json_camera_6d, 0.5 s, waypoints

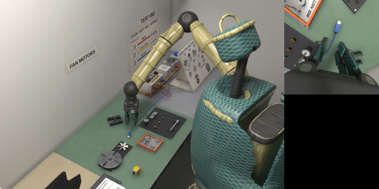R -63 156 1829, -1 80 59, -99 -11 13, 34. Base. Camera 1276, 1 -81 -59
{"arm": {"position": [-0.063, 0.156, 1.829], "rotation": [-0.167, 0.583, -0.795, -0.986, -0.108, 0.127], "gripper": 0.034}, "base": [0.000, 0.000, 0.000]}

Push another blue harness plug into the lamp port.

{"arm": {"position": [-0.071, 0.180, 1.814], "rotation": [-0.169, 0.578, -0.799, -0.986, -0.105, 0.132], "gripper": 0.034}, "base": [0.000, 0.000, 0.000]}
